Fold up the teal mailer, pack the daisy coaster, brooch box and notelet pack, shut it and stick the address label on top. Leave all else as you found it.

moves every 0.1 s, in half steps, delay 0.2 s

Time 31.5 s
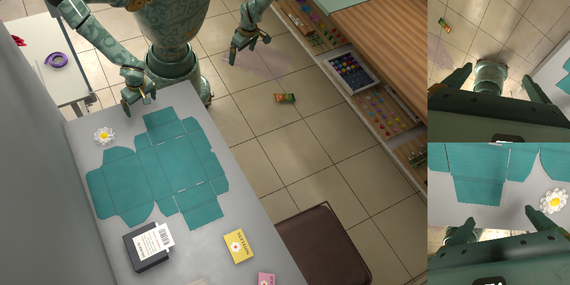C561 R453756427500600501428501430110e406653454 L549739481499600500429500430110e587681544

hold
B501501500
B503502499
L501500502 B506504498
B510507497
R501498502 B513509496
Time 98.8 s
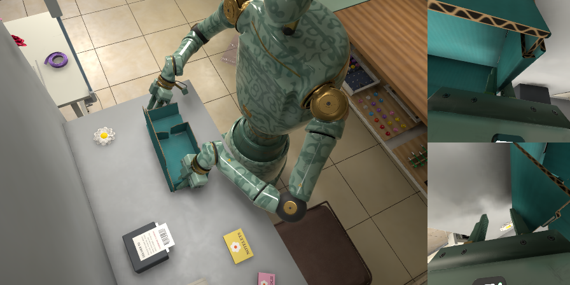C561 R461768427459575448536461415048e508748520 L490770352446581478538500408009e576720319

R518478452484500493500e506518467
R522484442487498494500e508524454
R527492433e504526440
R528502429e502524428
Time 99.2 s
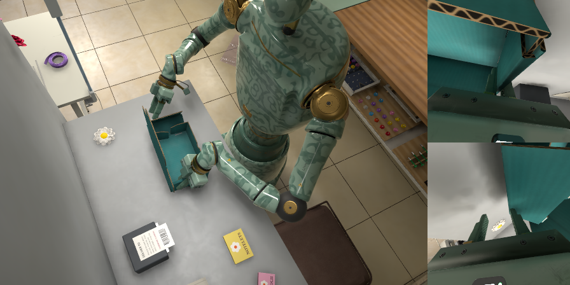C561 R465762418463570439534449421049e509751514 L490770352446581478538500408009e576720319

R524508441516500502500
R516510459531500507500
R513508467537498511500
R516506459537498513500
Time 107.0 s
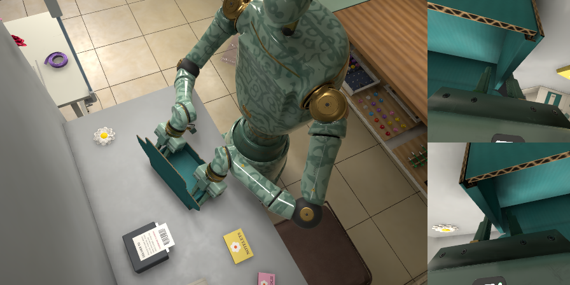C561 R473764379458582462567500426034e497746467 L507764339457582462566500425044e588717314

R474444596507498495537 L543456479511448522500
R437468600508498493500e475496562 L543478462514432529500
R408488584508498493500e466482561 L545492452515424533500
R384502550510498492500e458468536 L545500446515422533500
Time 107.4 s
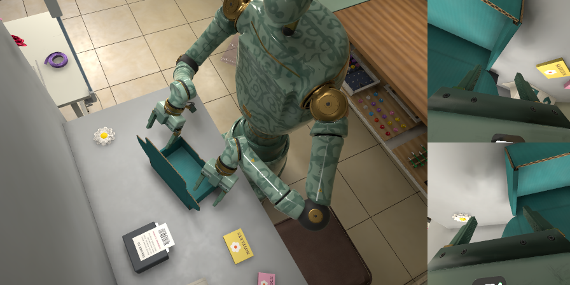C561 R468752397461584463568500427102e494746477 L516753335460579454586515452074e592714312

R370508519510498492500e454458503 L544500444515422533500
R364512504508498493500e455456484 L544502444515422533500
R365512502506498493500e457450474 L544502444517422532500
R378520501506498493500e463450467 L545502446515422533500
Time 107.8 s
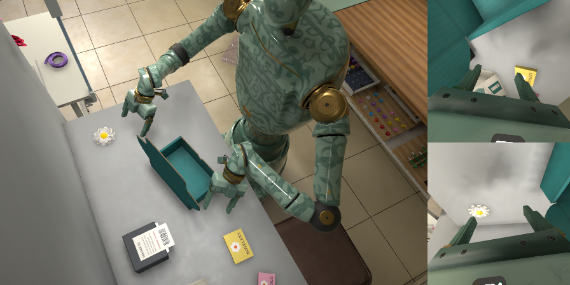C561 R441754403467589468569500428102e485738479 L526754323472577443591540510074e600713311

R395532501505498496500e473454465 L545502446515422533500
R431548499504498499500e489476477 L545502446515424533500
R466554501 L544500444515424533500
R487538501 L545502446515422533500
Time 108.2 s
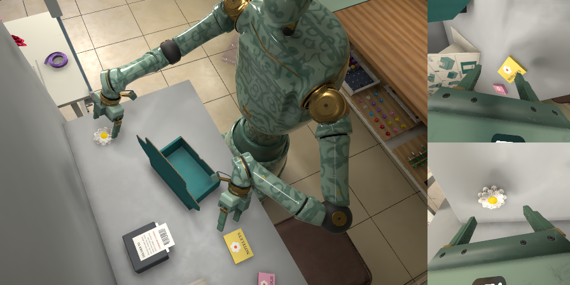C561 R418761403472592471571499429102e479728473 L535754311487580441557555561074e607710310

L545502446517422532500
L545500446517424532500
L545500446515424533500
L545502446515422533500
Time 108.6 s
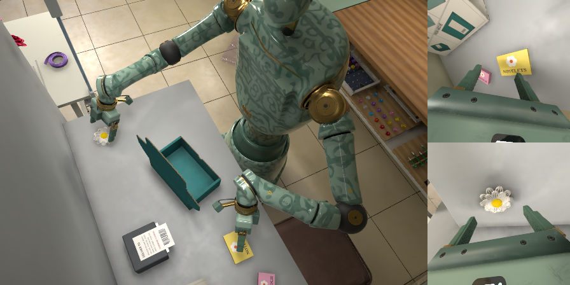C561 R417766403472591471571500429102e479729472 L545755298501585448499552585074e615705309

L545502446515424533500
L543500446515424533500
L546500447515424533500
L546502447515424533500
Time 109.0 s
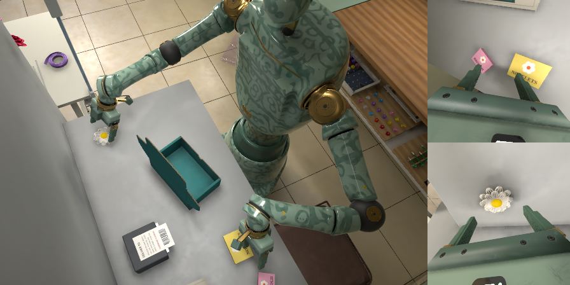C561 R417766403471591471571500429102e479729472 L554755286506592461440534572074e624698309

L542504449515424533500
L538512455514426531500
L532522461514434529500
L523540471509460518500
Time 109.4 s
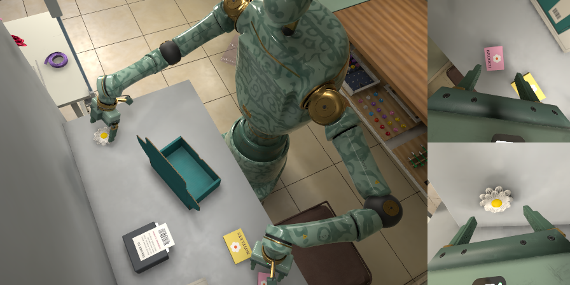C561 R417766403471591471571500429102e479729472 L563757275502597475404509528074e631692311

L516552481502488506500
L508536493
hold
L501500502
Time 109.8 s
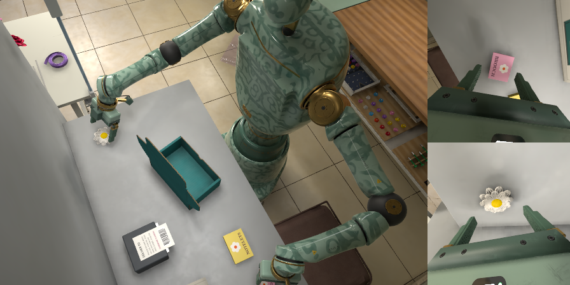C561 R417766403471591471571500429102e479729472 L567766270498598480401500510074e632693311

hold
hold
L500498500
L500496500
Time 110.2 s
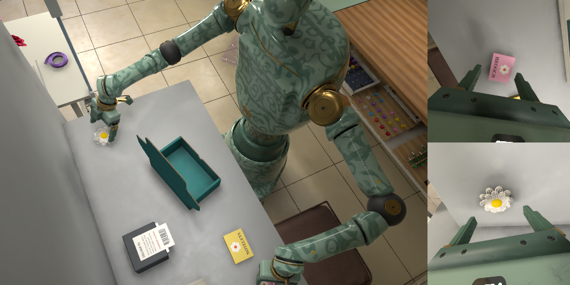C561 R417766403471591471571500429102e479729472 L567766271498598479401500511074e632693311

R500498500
hold
hold
hold
R500522500 L495522498500498500500
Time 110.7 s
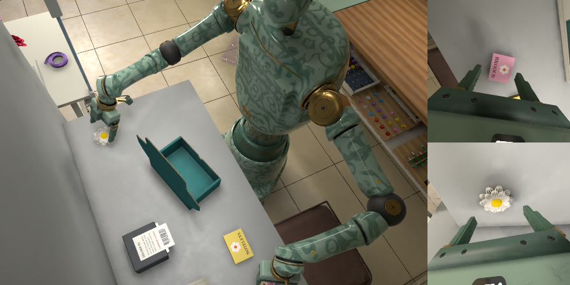C561 R417766403471591471571500429102e479729472 L567765270498598479401500511074e632693311

R498544501 L491544495
R497550499 L492548497
R500540500 L497538499
R503522501 L502522499
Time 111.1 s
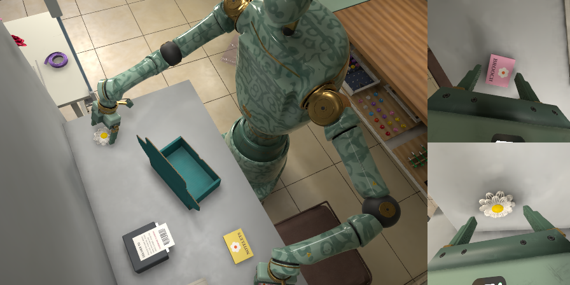C561 R416773402472591471571500429102e480730472 L565773270498598480400500510074e629697311

hold
hold
L501500502
R501500502500500500496 L501500502500500500496
hold
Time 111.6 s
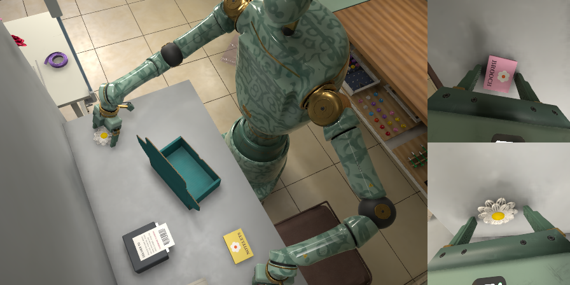C561 R416776403472591471571500429102e481731472 L565776270498598479400500510074e629698311

L500498500500500500496
R500500500500500500496
L500498500500500500496
R500500500500500500496
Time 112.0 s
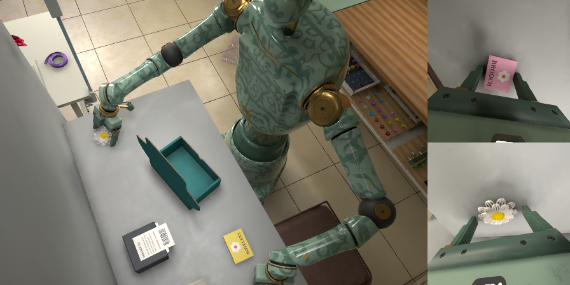C561 R416776403472591471571499429094e481731472 L566776270498598479400500510067e629698311

L500500500500500500496
R500500500500500500496
L501500502500500500496
R500500500501500502496 L501498502
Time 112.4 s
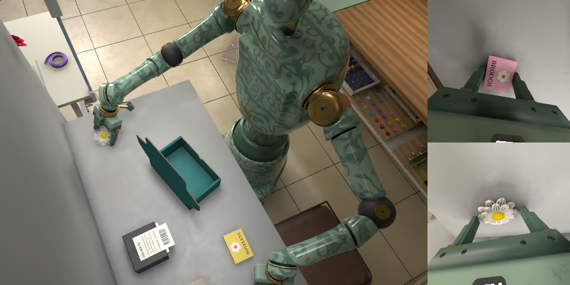C561 R416776403472591471571499429087e481731472 L565776269498598479400500510059e629698311

L500498500500500500496
R501500502500500500496
L500500500500500500496
R501500502500500500496
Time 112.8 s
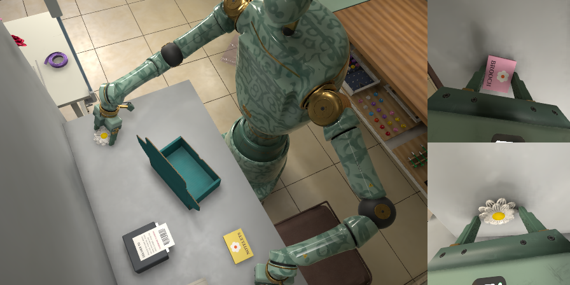C561 R416776402471591471571500429083e481731472 L565776269498598479400500510054e629698311

hold
R500500500500500500496
hold
R500500500500500500496
R502494499 L501494502
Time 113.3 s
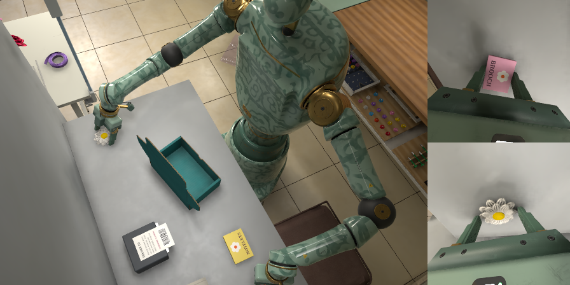C561 R417776403472591471571499429080e481731472 L565776269498598479400500510054e629698311

R509468501500500500496 L497468508
R522440502500500500506 L491442521498504501500
R561432502500502500500 L478436552500520500500
R597440500500502500506 L461444582502536499500
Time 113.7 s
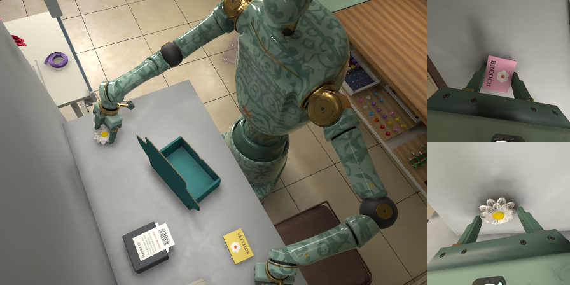C561 R419770403471591471571500429077e480731473 L564770271498598479401500511054e630695311

R617452501e529538519 L454454600502542499500
R625460500501502497506 L450464608500544500500
R629462500 L448468613500546500500
R628464497501502497506 L447470611503546501500
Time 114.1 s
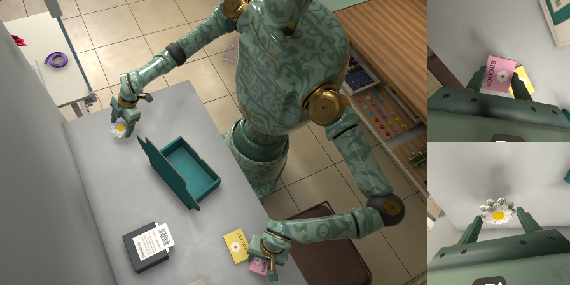C561 R442758403470591471569500428076e486739478 L555759292492598480408501540054e631693311

R624472477 L451472603502542499500e466518490
R618480451502502499500e509500453 L454474596502538499500
R603492425500502500506e504486434 L463478579502532499500
R590502406499502498500e516486416 L470482561502524499500
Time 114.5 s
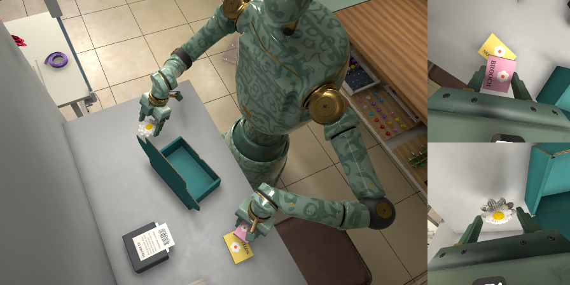C561 R469752398470591472568500427074e490742474 L545753314486598483425501566054e624697309

R578506403e531490410 L484490534500514500500
R570504410500502500506e538490416
R559504425
R546502443 L500498500
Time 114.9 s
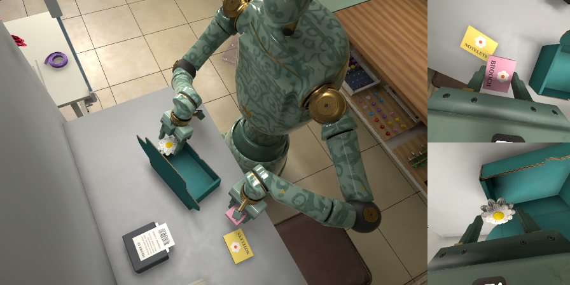C561 R485753378470592473567500426073e495739455 L541751322485598485433501575054e619700308

R526502468
R509500490497500499506
hold
hold
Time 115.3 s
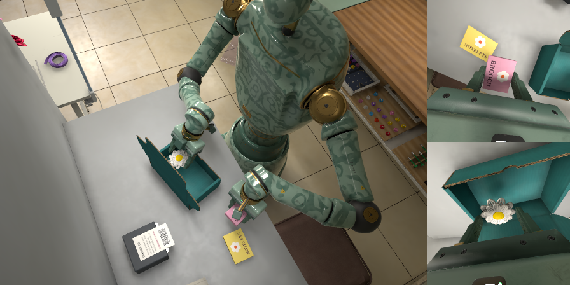C561 R492753370470591473567500426072e499737449 L541750322485598485433501575054e619700308

hold
hold
L503500501
hold
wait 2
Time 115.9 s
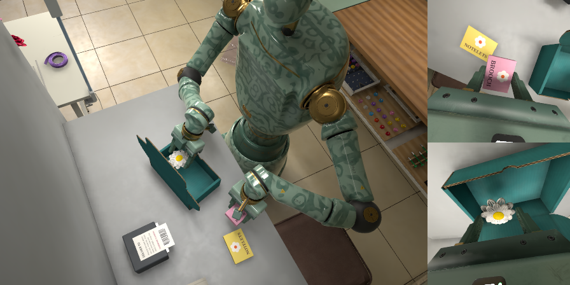C561 R492753370470591472567499426072e498737449 L541751322485598485433501575054e619700308

R500530500500500500492
R498562501
R498576501
R499576503
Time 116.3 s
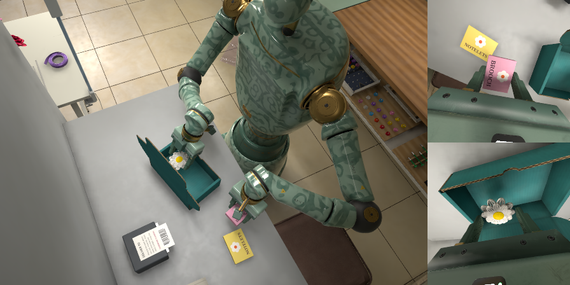C561 R491760370470591473567500425070e498739451 L541751322485598485433501575054e619700308

R501564502
R501546502500500500492
R503524501
hold
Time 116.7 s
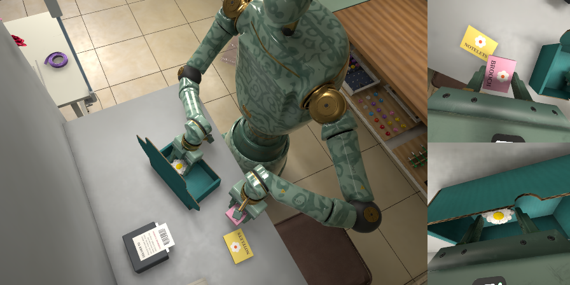C561 R491774370470591473567500425068e499741455 L541751322485598485433501575054e619700308

hold
R500500500500500500519
hold
R500500500
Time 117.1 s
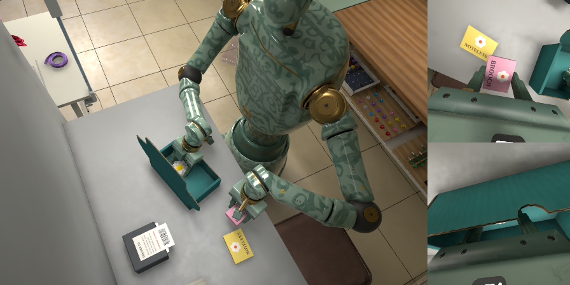C561 R491775370470591473567500425081e499742455 L541751322485598485433501575054e619700308

L500500500
R500492500 L495500504
R500458500 L468498528
R499418503 L438498555
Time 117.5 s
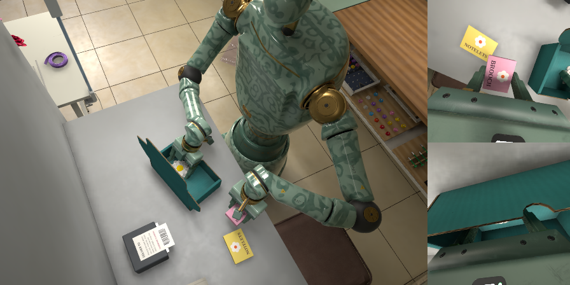C561 R491775370470591473567500425087e499741455 L541751323485598485433501574054e618700308

R491394514500508494500e502486473 L414500575500500500500
R481386527499520487500e498478473 L400498585
R466400544499538475500e447446495 L395498589501500502500
R453418560499556464500e386402532 L395502589
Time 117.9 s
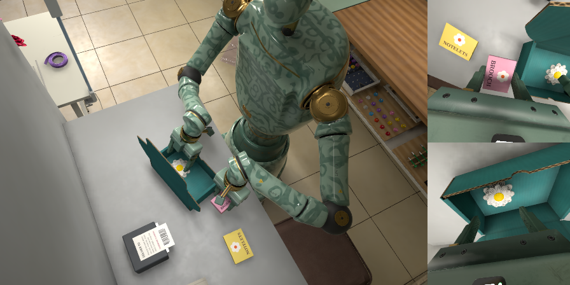C561 R489754373473593474561496421087e498738451 L524751337485598486433501574054e594708309

R444428571500566457500e368374563 L411530578
R442428577499568455500e395382576 L433558559
R446428575499566455500 L466582533
R446430571499566455500 L492594512
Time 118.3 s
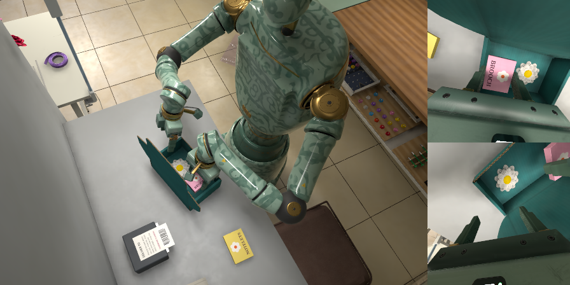C561 R478738387490598481518483403087e475716462 L504757354485598486433501574054e570714319

R444440550499570453500 L502582499
R443452520498572451500 L503560497
R448474473499568453500 L504534499
R457494435499560460500e511492446
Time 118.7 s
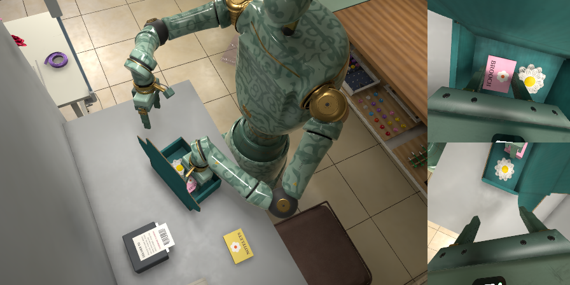C561 R466725397515597479462486408087e467702474 L503774355485598486433500574054e572725324

R466506425499552466500
R474510435499542475500
R485504463499524487500
R495502487499508496500
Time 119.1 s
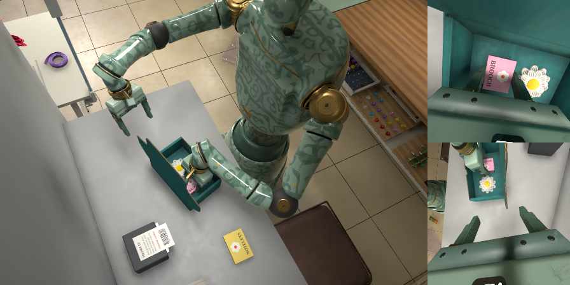C561 R458725384530590470428501431087e469700462 L503775355484598486433500574054e573725324

hold
hold
L502504499499500498511
hold
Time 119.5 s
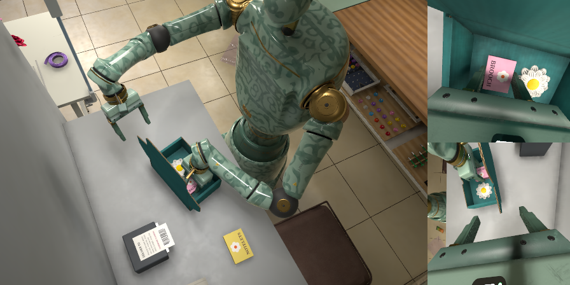C561 R457725382531590468426502433087e470700461 L503775355484598486433500574054e573725324

L502494499
R503498501 L502460499
L503422497500502500500
L510402487500510500500
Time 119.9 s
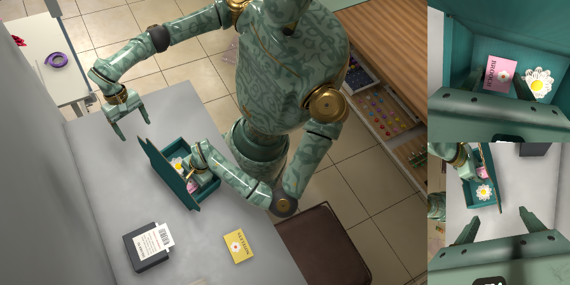C561 R457725382531590468426502433087e470700461 L503772355485598486433500574065e572724323

L523402471499522498500
L540432450499548492500
L553466434499570487500e573488467
L560484424499578487500e586500472
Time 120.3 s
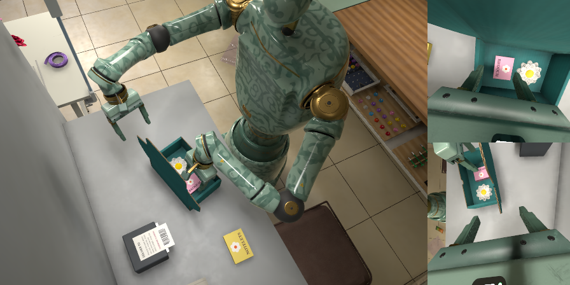C561 R457725382531590468426502433087e470700461 L508753349484598488449502586065e576712316

L563492421497580488500e588498478
L563496421497580488500e584494484
L563498421497578488500e575492489
L561504420497578488500
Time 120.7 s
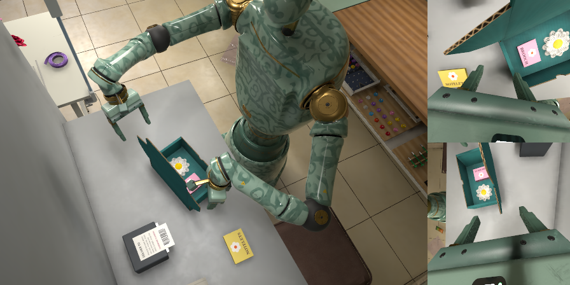C561 R458725382531590468426502433087e470700461 L521751332487599496507505600065e595712311

L561512420497580488500
L562514422497580488500
L562516424497580488500
L554526431497576488500
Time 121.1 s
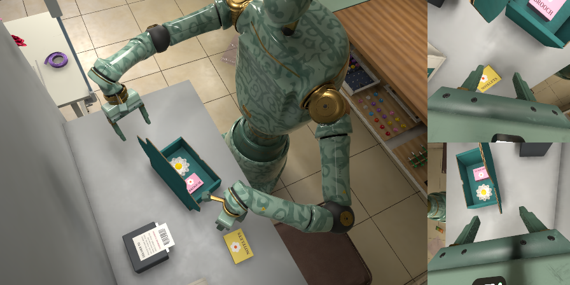C561 R458725382531590468426502433087e470700461 L534753314494600500562504579065e609710310

L546536441496568491500
L530550462498542494500e520522512
L518554480499516498500e511528513
L508536493
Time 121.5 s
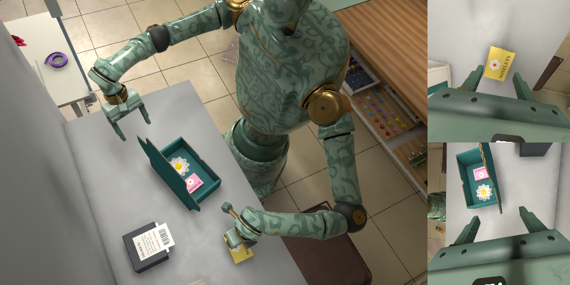C561 R458725382531590468426502433087e470700461 L544761302500600500590500543065e616711311

L502512499
hold
hold
L500498500
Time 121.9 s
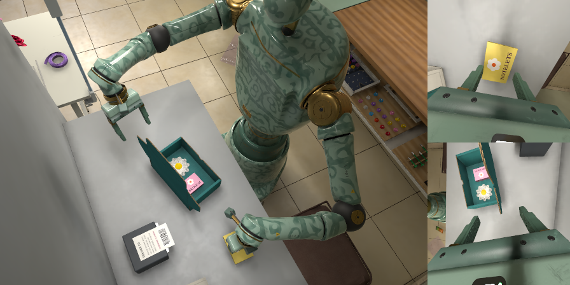C561 R458725382531590468426502433087e470700461 L545766301500600500591500541065e616714312

hold
L500498500500500500524
hold
L501500502
hold
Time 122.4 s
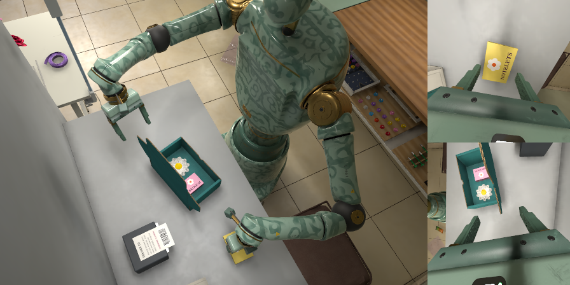C561 R458725382531590468426502433087e470700461 L545766301500600500591500541089e616714312

L499512503
L496534501
L496546501
L499544503
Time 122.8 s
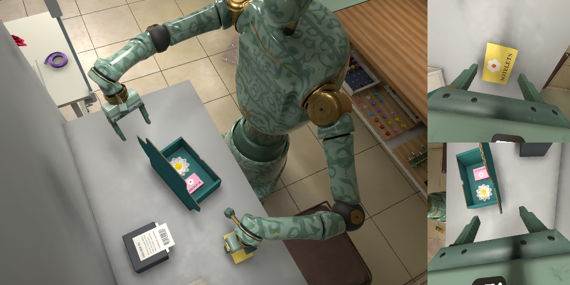C561 R458725382531590468426502433087e470700461 L544770301500600500591500541089e616716313

L501530502
L501514502
L500502500
hold
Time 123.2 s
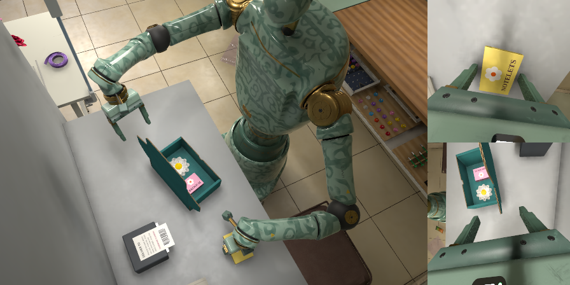C561 R458725382531590468426502433087e470700461 L544777301500600500591500541089e615719314

hold
L500498500500500500496
hold
L501498502500500500496
hold
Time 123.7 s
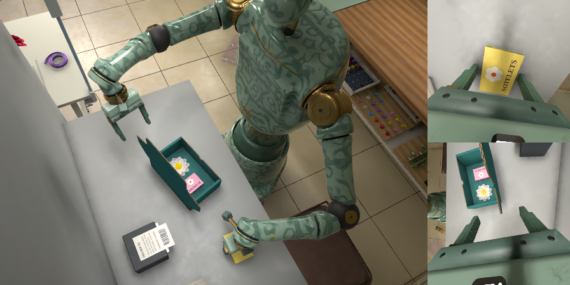C561 R458725382531590468426502433087e470700461 L544777301500600500591500541085e615719314

L503500501498500501496
hold
L500498500500500500496
hold
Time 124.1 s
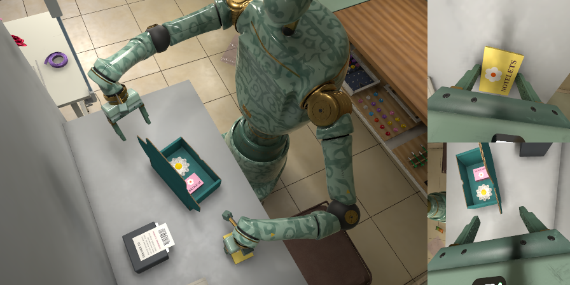C561 R458725382531590468426502433087e470700461 L544777301500600500591500541078e616719314

L500500500500500500496
hold
L501498502500500500496
hold
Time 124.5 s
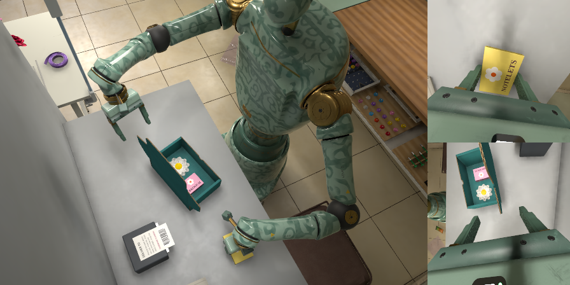C561 R458725382531590468426502433087e470700461 L544777301500600500591500541069e615719314

L500482504500500500496
L496450510
L485426532500496500500
L470418566500490500500
L460420589500488500500
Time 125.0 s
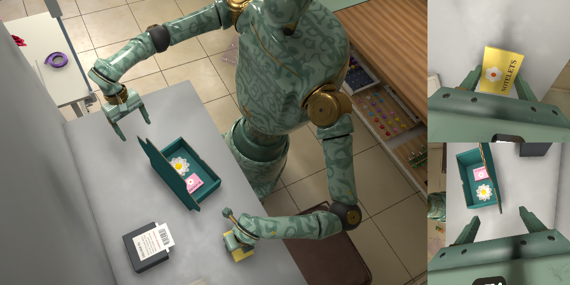C561 R458725382531590468426502433087e470700461 L542767304500600500591501542069e614715312

L452428601502488499500
L441442605502488499500
L429458608502488499500
L417476606501486502500
